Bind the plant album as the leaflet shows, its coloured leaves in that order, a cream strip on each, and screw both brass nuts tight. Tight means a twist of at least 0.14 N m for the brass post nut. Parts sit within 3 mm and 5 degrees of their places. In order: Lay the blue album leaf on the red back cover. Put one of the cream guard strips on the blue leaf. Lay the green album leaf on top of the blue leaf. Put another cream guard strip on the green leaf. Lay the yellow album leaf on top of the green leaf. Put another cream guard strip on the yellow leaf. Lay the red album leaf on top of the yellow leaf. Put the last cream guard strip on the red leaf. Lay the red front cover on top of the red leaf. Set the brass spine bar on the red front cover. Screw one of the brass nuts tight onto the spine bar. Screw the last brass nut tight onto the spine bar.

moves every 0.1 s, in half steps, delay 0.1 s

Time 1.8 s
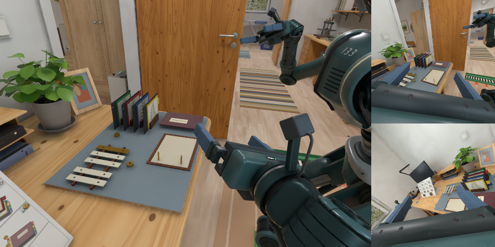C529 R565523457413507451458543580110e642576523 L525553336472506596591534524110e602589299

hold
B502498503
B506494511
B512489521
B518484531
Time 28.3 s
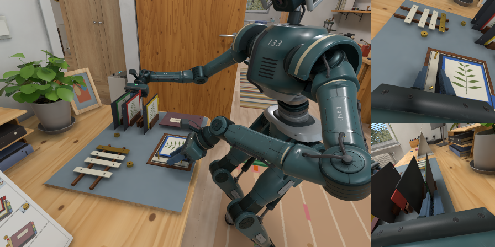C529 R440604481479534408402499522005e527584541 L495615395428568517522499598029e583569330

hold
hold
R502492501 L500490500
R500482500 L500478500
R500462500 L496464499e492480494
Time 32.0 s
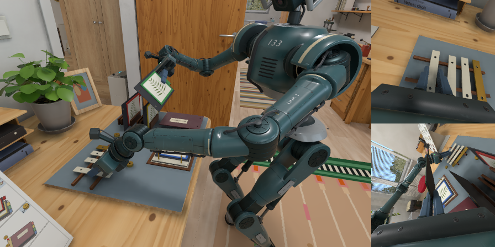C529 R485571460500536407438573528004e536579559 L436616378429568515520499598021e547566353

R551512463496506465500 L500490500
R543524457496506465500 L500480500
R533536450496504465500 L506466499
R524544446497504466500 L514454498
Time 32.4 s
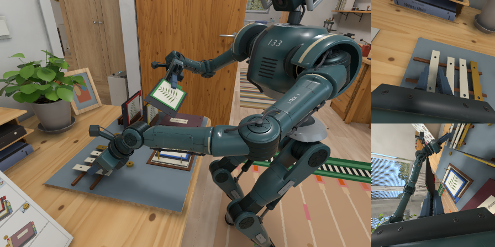C529 R496575451506533406461588528004e538581559 L436613379429568515520500598021e547565352

R521548443497504466500 L536456498
R520548445497506466500 L562466500
R521548446497506466500 L582474499
R521548446496504468500 L594480499
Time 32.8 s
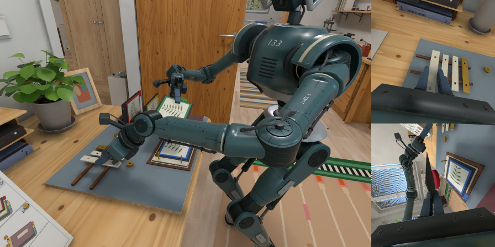C529 R500585439511528405487595527004e538587551 L446603378428568515520500598021e553562344

R517546456497504473500 L599488499501502498500e574490445
R512540467498504482500 L602494499e575486450
R506528482500502490500 L602504499e575488457
R503518495 L600512498
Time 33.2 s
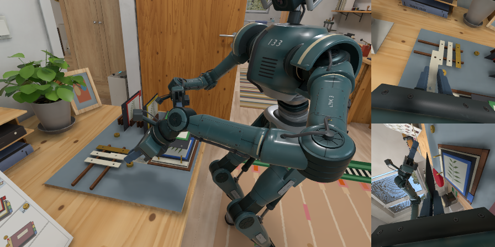C529 R504595430513524404505597525004e539593544 L468601378428568515520500598021e569560332

L596516500501502498500
L589514500
L567512499
R498500499 L542508500
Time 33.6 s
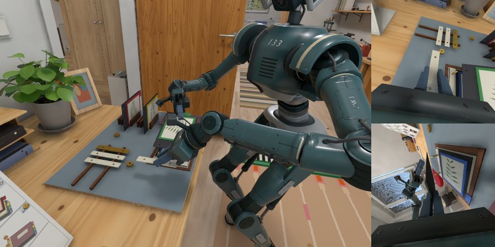C529 R504596430513525404506597525004e540594544 L488603377429568515521500598021e586558325

L519504501
R500500500
L500502500
hold
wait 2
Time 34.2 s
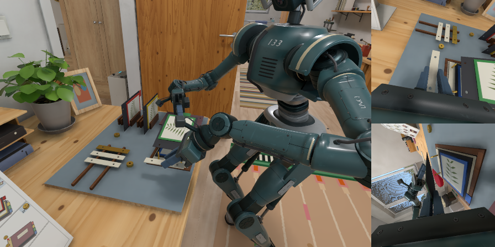C529 R504596430513525404506597525004e540594543 L492604377429569516521499598021e590557323

R500500497
R499502492498500499500
R496506485498498499500
R497508480
R497508483497498500500
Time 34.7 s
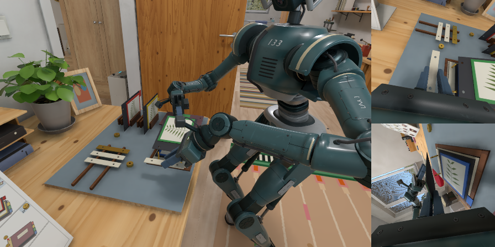C529 R503597427514524404506597525004e539595542 L492604377429569516521499598021e590557323

R498510489
R499512494
R501514498
R500514500501500498500
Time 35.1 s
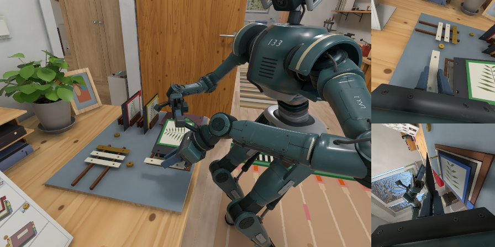C529 R503599425514523404505597524004e539596539 L492604377429569516521499598021e590557323

R500516500
R500518500503500500500
R501520498506500499500
R498516499
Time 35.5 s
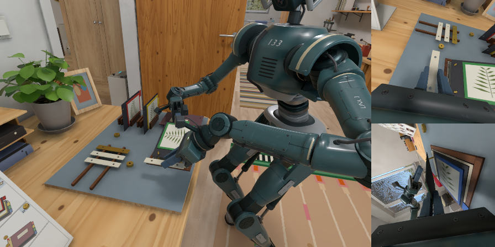C529 R503603425515524404506597525004e540597538 L492604377429569516521499598021e590557323

R500510500503500500500
hold
hold
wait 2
R500500500501500498536
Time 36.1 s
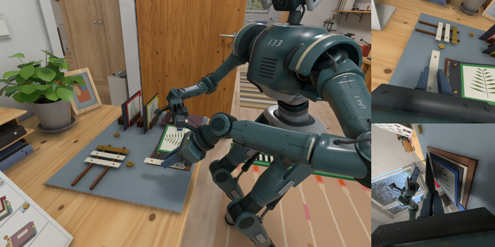C529 R503605425515526405506596527004e540597538 L492604377429569516521499598021e590557323

R500502503506500499500
R501506506511500498500
R503510510518500496500
R503512517526500494500
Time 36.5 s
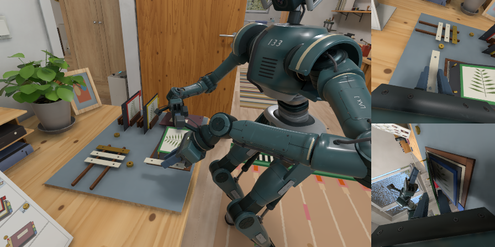C529 R503606425515530406507595531027e538596539 L492604377429569516521499598021e590557323

R504512525529500494500
R505510531529500494500 L502500501
R507508535526500494500 L503500510
R509504536523500495500 L503502520
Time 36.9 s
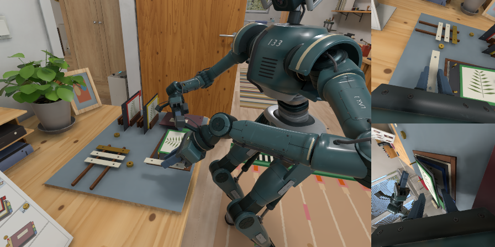C529 R504609430516548414512586550040e533590542 L492604377429569516521499598021e590557323

R507502527518500496500 L505504538499502502500
R504502518511500498500 L507506552
R501498513505498503500 L511508557e471520513
R500490514500496510500 L510508554
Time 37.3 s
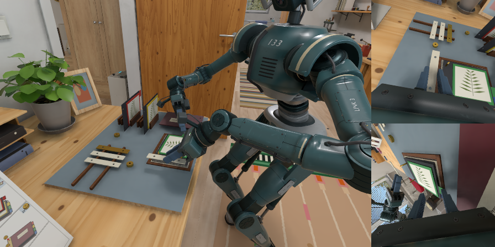C529 R505609437518559421514578561040e532586546 L493605385428568516522500598021e587560325

R500480520496492519500 L507504542
R502474528496490527500 L505502528
R503472534496490529500 L502500514
R502470536497488532500
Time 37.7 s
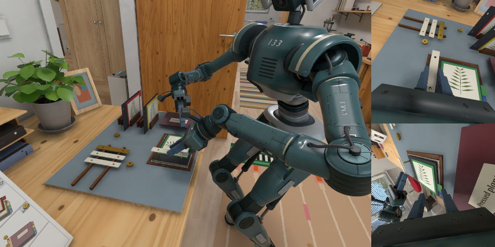C529 R506606441513560421500579561040e533583551 L495606394428568516522500598021e582564328

R502468536496488534500
R502468536496488534500
R500470537496488534500
R495474541497488532494
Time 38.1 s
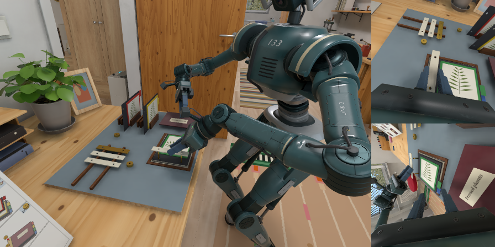C529 R506599449505560420475578557040e537578560 L495606395428568516522500598021e581564328

R487482552497488532500
R479490561494488533500
R473496569494490533500 L500500500
R468500573497490532500
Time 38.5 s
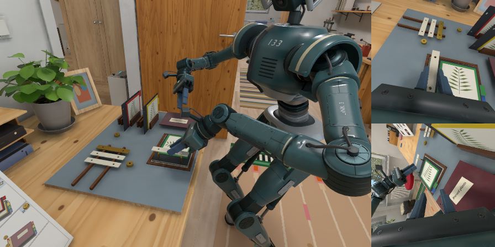C529 R503595461497557418451570551034e544570570 L495606395428568516522500598021e582564328

R467500574497488532500
R468500573496488534500
R469502571497488535500
R468502566497488535500
